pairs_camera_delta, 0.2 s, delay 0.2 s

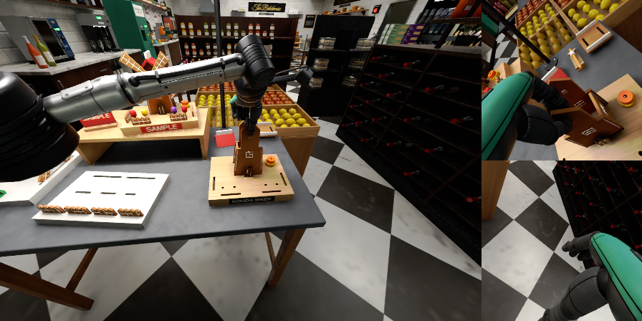R 468 31 221, -1 77 63, 56 -52 64, 96, tips 15 -12 123, 21 106 124, 4 106 125, -13 107 122, -28 104 102. L 30 -90 480, 1 74 67, 10 67 -74, 2, tips 14 -39 125, 23 -55 126, 6 -56 126, -10 -43 56, -22 -42 51. Base. Head -4 30. Camera 451, 1 -78 -63

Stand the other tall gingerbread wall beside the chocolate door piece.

L: position x=+0 y=+6 z=+5 grip=-2 thumb thumb_x=+2 thumb_y=-16 thumb_z=-6 index index_x=-2 index_y=+9 index_z=-3 middle middle_x=+0 middle_y=+8 middle_z=-4 ring ring_x=+0 ring_y=+0 ring_z=+0 little little_x=+1 little_y=+0 little_z=+1
